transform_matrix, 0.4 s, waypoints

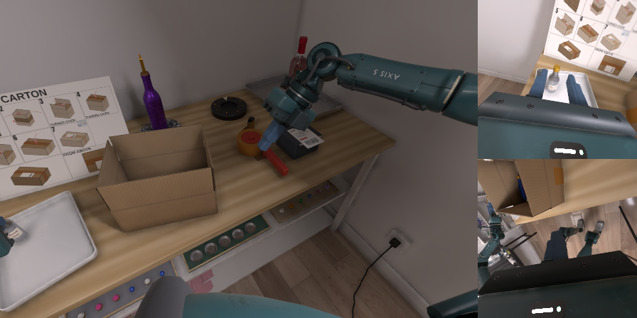R 492 -185 986, -6 56 -82, 8 -82 -57, 0. L 512 452 866, 88 31 -35, 33 -95 -2, 38. Base. Head -15 44. Camera 109 -21 1337, 70 -19 -69, -26 -97 0
right matrix: 0.995 0.083 -0.062 0.492 0.104 -0.819 0.565 -0.185 -0.004 -0.568 -0.823 0.986; gripper: 0.000
left matrix: 0.338 0.327 0.883 0.512 0.100 -0.945 0.311 0.452 0.936 -0.017 -0.352 0.866; gripper: 0.038
base: 0.000 0.000 0.000
head: -0.262 0.767

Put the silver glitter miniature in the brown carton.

left matrix: 0.338 0.327 0.882 0.555 0.100 -0.945 0.312 0.466 0.936 -0.018 -0.352 0.843; gripper: 0.034
